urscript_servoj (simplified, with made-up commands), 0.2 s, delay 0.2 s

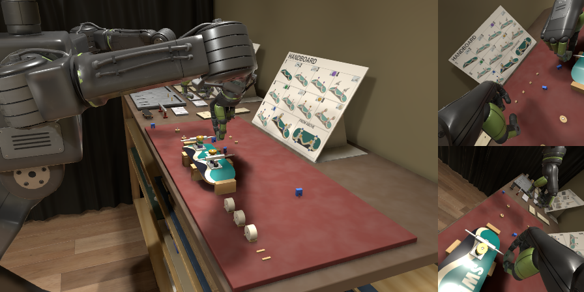R joints 101 14 -110 84 125 -42 -36, 467 79 83, -1 0 -100, 1 100 0, 11, tips 14 30 124, 15 67 125, 7 45 63, -10 43 56, -22 42 51. L joints 107 76 -105 115 81 -55 24, 470 305 131, 0 0 -100, -94 34 0, 13, tips 18 -27 106, 18 -67 108, 6 -44 74, -10 -40 66, -21 -39 59. Torso joints 402. Base. Camera 136 -851 425, 31 88 -36, 94 -34 -1
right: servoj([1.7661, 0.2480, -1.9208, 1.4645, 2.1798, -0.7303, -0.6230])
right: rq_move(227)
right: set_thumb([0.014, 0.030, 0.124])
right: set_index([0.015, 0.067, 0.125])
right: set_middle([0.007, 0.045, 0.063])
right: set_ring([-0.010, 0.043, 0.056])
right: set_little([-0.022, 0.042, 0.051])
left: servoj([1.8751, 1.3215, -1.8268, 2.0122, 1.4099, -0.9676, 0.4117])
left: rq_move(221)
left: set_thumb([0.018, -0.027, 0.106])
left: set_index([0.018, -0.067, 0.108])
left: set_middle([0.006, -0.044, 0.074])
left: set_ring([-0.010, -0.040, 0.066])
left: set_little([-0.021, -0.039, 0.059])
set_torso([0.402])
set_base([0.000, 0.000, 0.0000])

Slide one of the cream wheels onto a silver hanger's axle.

right: servoj([1.7649, 0.2556, -1.9197, 1.4684, 2.1781, -0.7315, -0.6262])
right: rq_move(255)
right: set_thumb([0.015, 0.043, 0.120])
right: set_index([0.017, 0.054, 0.122])
right: set_ring([-0.011, 0.043, 0.055])
right: set_little([-0.021, 0.041, 0.052])
left: rq_move(219)
left: set_little([-0.021, -0.039, 0.060])
